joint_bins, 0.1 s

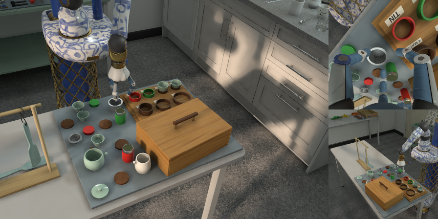R joints -46 48 -39 118 57 35 -57, 447 93 96, 0 1 -100, 93 38 0, 66, tips 0 -41 147, 36 20 147, -35 20 147. Torso joints 591. Base. Camera 1551 -264 979, -68 36 -64, 43 90 6

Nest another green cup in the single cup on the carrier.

143 129 132 128 128 126 108 118 128 128 128 128 128 128 128 128 128 129 128 128 128
